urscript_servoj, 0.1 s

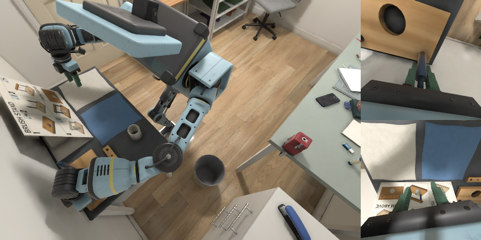R joints 100 55 -42 127 88 -115 54, 434 -271 943, 15 3 -99, -20 98 0, 50. L joints 115 21 -77 58 -110 83 -144, 713 185 829, 24 0 -97, 1 100 0, 21. Torso joints 318. Base. Camera 497 475 1567, -38 -32 -87, -69 72 3
servoj([1.7387, 0.9534, -0.7343, 2.2228, 1.5415, -2.0153, 0.9373]) # right
rq_move(139) # right
servoj([2.0016, 0.3636, -1.3395, 1.0170, -1.9201, 1.4521, -2.5169]) # left
rq_move(206) # left
set_torso([0.318])
set_base([0.000, 0.000, 0.0000])

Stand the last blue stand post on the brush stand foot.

servoj([1.7388, 0.9519, -0.7355, 2.2202, 1.5400, -2.0154, 0.9358]) # right
servoj([1.9950, 0.3619, -1.3421, 1.0118, -1.9227, 1.4429, -2.5194]) # left
rq_move(255) # left
set_base([0.000, 0.000, -0.0004])
